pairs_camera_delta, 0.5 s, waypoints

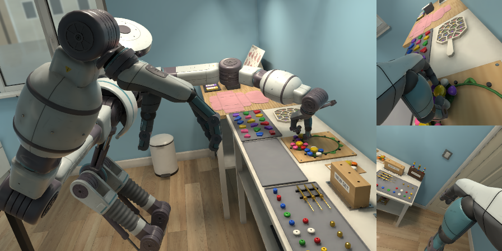R -21 30 597, 14 92 37, 98 -7 -19, 119, tips 21 -14 152, 30 130 154, 6 130 155. L 548 52 1464, 14 91 38, 33 32 -89, 17, tips 24 -31 134, 25 -84 135, 9 -54 92. Camera 1546, -13 -92 -37

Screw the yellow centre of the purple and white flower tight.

R: position x=+0 y=-1 z=+1 rotation rx=+0.0 ry=+0.0 rz=-0.1 thumb thumb_x=+0 thumb_y=+0 thumb_z=+0 index index_x=+0 index_y=+0 index_z=+0 | L: position x=+0 y=+2 z=+1 rotation rx=-0.2 ry=-0.5 rz=+0.1 grip=-2 thumb thumb_x=+0 thumb_y=-1 thumb_z=+0 index index_x=+0 index_y=+1 index_z=+0 middle middle_x=+0 middle_y=+0 middle_z=+1
